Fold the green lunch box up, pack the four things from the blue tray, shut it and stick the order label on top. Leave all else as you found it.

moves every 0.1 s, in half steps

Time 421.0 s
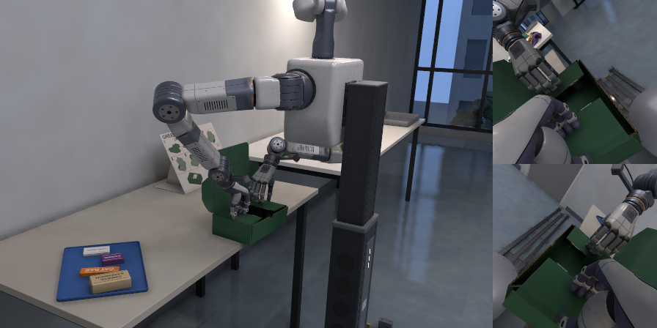C515 R523655705498600498450497414038t520521624i521574625m504574626r488574622l473577609e613611735 L498655664501600502444503417039t516484624i520430625m504429625r488431622l473429609e444546605

Rt491497501 L493508500495500503500t499504500i501488501m500489501r500488500l500487500e502506499
Rt490497501 L491504496492500505500t499507500i501488501m500489501r500488499l500489499e500502493
Rt489497501 L490500492t498508500i500490500m500491500e500500486
Rt488497501 L492500491t499504500i500493500m500493500r500497500e500500486
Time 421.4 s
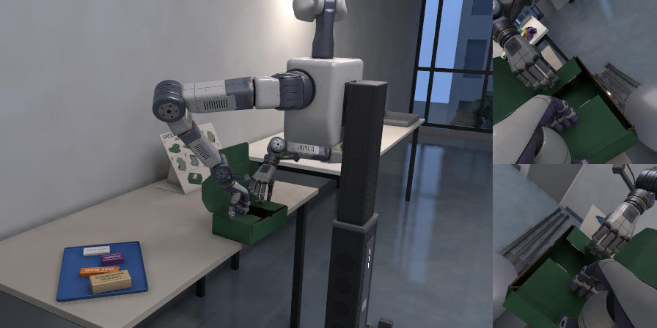C515 R523655705498600497450497414038t520521624i521574625m504574626r488574622l473577609e613611734 L497655663498600498444497417058t515490624i521417625m504417625r488417621l472415609e444546605

Rt487496501 L492504495506500494500t500501500e503512467
Rt486496500 L493510497513500490500t500499500
Rt486496500 L494514499519500486500i500500499m501499500
Rt485496500 L494518499524500482500i500503500
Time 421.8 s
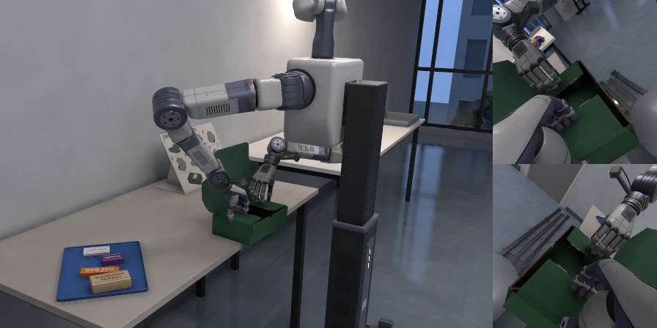C515 R523655704498600497449497414038t518520625i521574625m504574626r488574622l473577609e613611734 L496656662505600508444510418060t515489624i521414625m504415625r488417622l472415609e446550596

Rt485496499 L494520499527500479500i500503500m500500501
Rt484496499 L494520499527500479500m500501501
Rt484496499 L494518499523500483500i500501500
Rt483497499 L496514500519498488500
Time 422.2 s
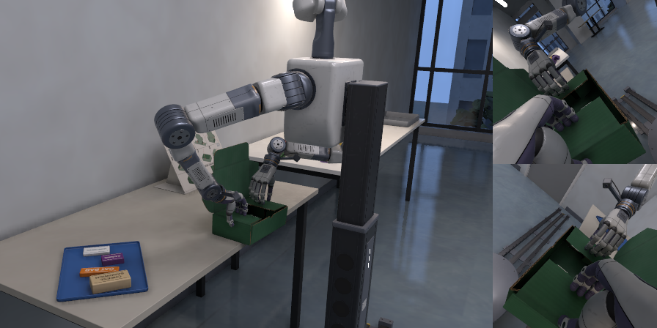C515 R523655704498600497449497414039t517520624i521574625m504574626r488574622l473577609e613611734 L496658662517595525446530422058t515489624i521417625m504415625r488417622l472415609e451560583

L497510502509498492500m500501500
Rt483497499 Lm500502500
hold
Rt491497499 L497504502500500500500
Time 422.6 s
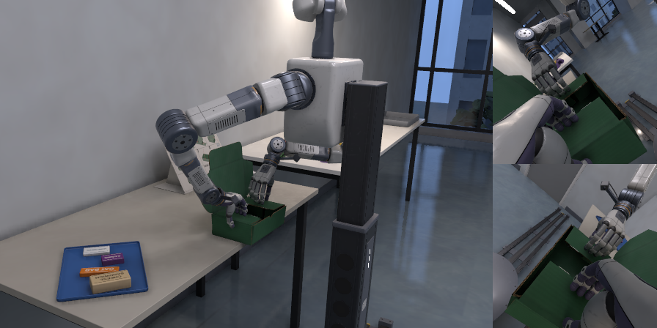C515 R523655705498600497449497414039t510520624i521574625m504574625r488574622l473577609e613611734 L496659662519594528447534422058t515489624i521417625m504416625r488417622l472415609e453563580

Rt492496500m500501500 Lm500502500
Rt494496500
Lm500503500
Rt495496500 Lt500495500i500505500m500506500r500505500l500506500
Rt496496500 L498506504494498501500m500505500
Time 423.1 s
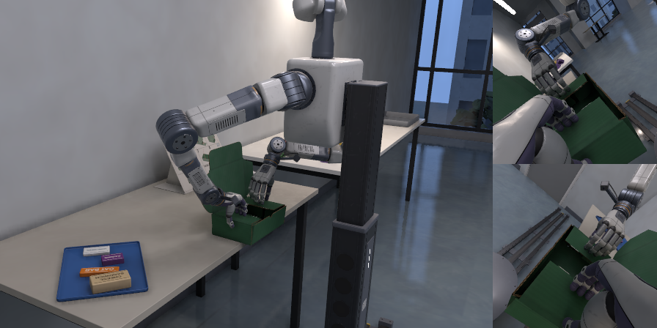C515 R523655705497600498449497414039t510520624i521574625m504574625r488574622l473577609e613611734 L496659662519594529447535423058t515489624i521417625m504416625r488417622l472415609e453563580

Rt497496501 L498508501492498505500t500500501i500505500m500505500r500505500l500506500
Rt498496501 L498510501488498507500t500501500i500505500m500505500r500505500l500506500
Rt498496501 L500514500486496508500r500505500l500506500
Rt499496501 L499516498482496509500m500502499r500506500l500506500
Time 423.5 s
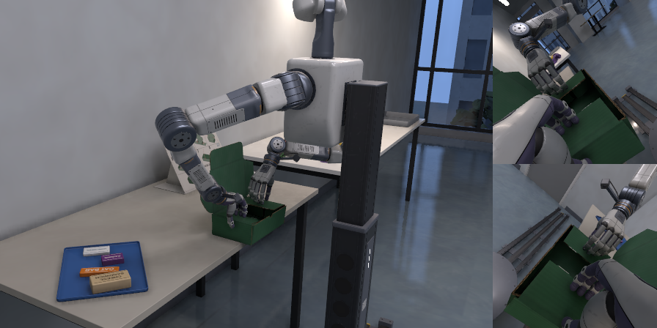C515 R523655705497600498450497414039t512520624i521574625m504574625r488574622l473577609e613611734 L497660662515596523447528420055t515489625i521421625m504417626r488425622l472425609e452562582

L498518497482496509500i500505500m500500499r500506500l500506500
Rt499496501 L499516498483496511500t500498500i500501500m500501500r500500499l500496500
Rt500496501 L502514499485496510500t501493500i500501500m500502500r500498500
L502514499485498510500t501492500i500502500r500498500
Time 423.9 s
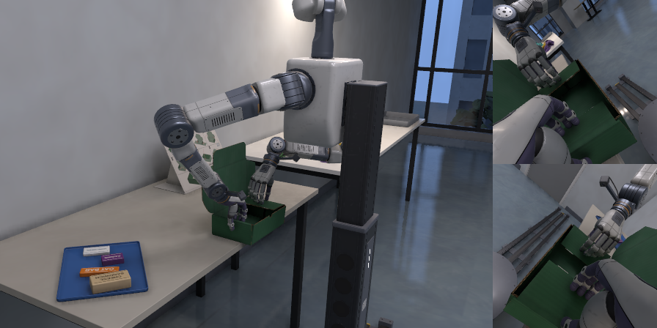C515 R522655705497600498450497414040t513519624i521574625m504574625r488574622l473577609e613611734 L496662661508599513448516416050t515486624i521423625m504419625r487426621l472425609e450560586

Rt500496501 L499514498486500508500t500492499i500504499m500503499r500501500l500501500
Rt500496501 L497514499488500507500t500494499i500505499m500504499l500503500
Rt501496501 L497516499489500505500t500495499i500505499m500504500l500504500
L497516499490500504500i500505500
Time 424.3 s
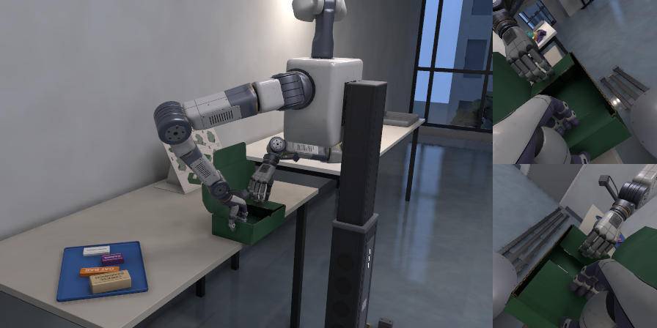C515 R522655705497600498450497414040t513520624i521574625m504574625r488574622l473577609e613611735 L496665660503600505448506415040t515479624i520425625m504423624r487427621l472426609e448559592

L496516498492500505500t500497500i500505500m500502500r500501500
Rt501496501 L496516498492500505500t500497500m500502500l500502500
Rt501496501 L496516498492500505500t500497500i501504500m500502500
Rt502496501 L497516499492500505500t500497500i501504500m500502500l500502500
